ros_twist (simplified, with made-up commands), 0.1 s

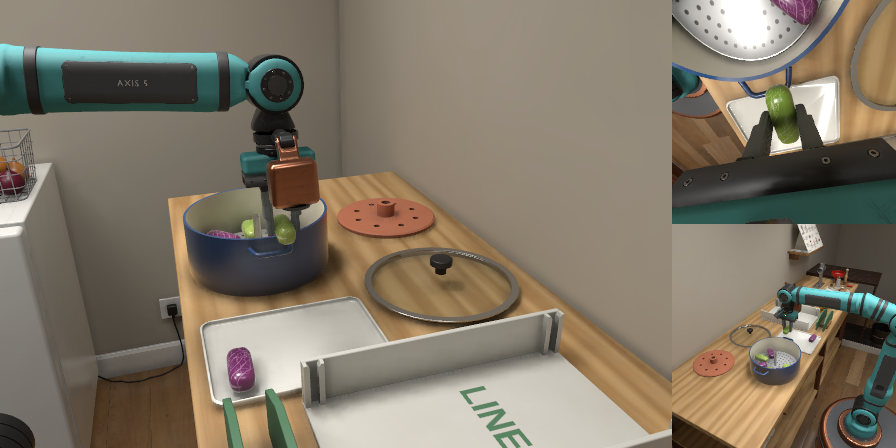R 565 -161 1012, -3 -9 -100, 96 -27 0, 30. Camera 192 -942 1381, 48 79 -39, 85 -53 -2

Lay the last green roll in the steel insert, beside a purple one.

twist: {linear: {x: 0.006, y: 0.175, z: 0.001}, angular: {x: 0.02, y: -0.05, z: 0.10}}
gripper: {position: 0.029}
